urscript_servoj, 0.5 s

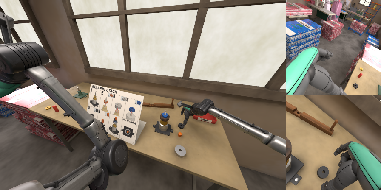R joints 64 44 -70 87 45 -56 53, 611 -178 87, 1 12 -99, 100 -4 1, 57, tips 15 -3 124, 15 94 125, 7 43 72, -10 41 63, -22 40 56. L joints 50 -17 20 136 97 93 -116, 345 476 425, 60 52 -60, 66 -76 0, 96, tips 15 12 123, 21 -106 124, 4 -106 125, -13 -107 122, -28 -104 102. Torso joints 292. Base. Camera 125 14 567, 83 14 -54, 15 -99 -1
servoj([1.1226, 0.7622, -1.2271, 1.5222, 0.7804, -0.9854, 0.9180]) # right
rq_move(104) # right
set_thumb([0.015, -0.003, 0.124]) # right
set_index([0.015, 0.094, 0.125]) # right
set_middle([0.007, 0.043, 0.072]) # right
set_ring([-0.010, 0.041, 0.063]) # right
set_little([-0.022, 0.040, 0.056]) # right
servoj([0.8773, -0.2961, 0.3449, 2.3698, 1.6991, 1.6219, -2.0234]) # left
rq_move(0) # left
set_thumb([0.015, 0.012, 0.123]) # left
set_index([0.021, -0.106, 0.124]) # left
set_middle([0.004, -0.106, 0.125]) # left
set_ring([-0.013, -0.107, 0.122]) # left
set_little([-0.028, -0.104, 0.102]) # left
set_torso([0.292])
set_base([0.000, 0.000, 0.0000])

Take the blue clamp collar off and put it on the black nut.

servoj([0.9668, 0.9407, -1.0421, 1.8962, 0.7131, -0.9196, 1.4998]) # right
rq_move(82) # right
set_thumb([0.015, -0.008, 0.125]) # right
set_index([0.015, 0.101, 0.125]) # right
set_middle([0.007, 0.043, 0.074]) # right
set_ring([-0.010, 0.040, 0.066]) # right
set_little([-0.022, 0.040, 0.059]) # right
servoj([0.8808, -0.2953, 0.3443, 2.3694, 1.6980, 1.6231, -2.0257]) # left
set_torso([0.291])
set_base([0.000, 0.000, 0.0003])
